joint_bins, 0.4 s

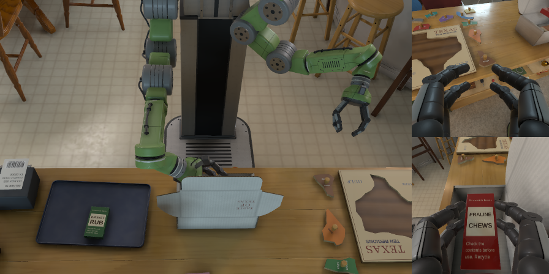R joints 1 34 55 11 93 -120 48, 653 -15 123, 0 78 -62, 100 0 0, 46, tips 18 -31 147, 18 31 147, -18 34 147, -18 -34 147. L joints 61 -37 87 70 99 -123 72, 441 418 128, 78 -29 -56, -35 -94 0, 36, tips 18 26 147, 18 -26 147, -18 -26 147, -18 26 147. Torso joints 581. Base. Camera 1335 -118 1216, -62 5 -78, 3 100 4

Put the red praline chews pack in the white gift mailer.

127 123 107 135 117 146 104 94 128 128 128 128 128 128 128 126 128 128 130 127 128 128 128 128 128 128 128 72 128 128 128 128 128 128 128 128 128 128 128 128 128 128 128 128
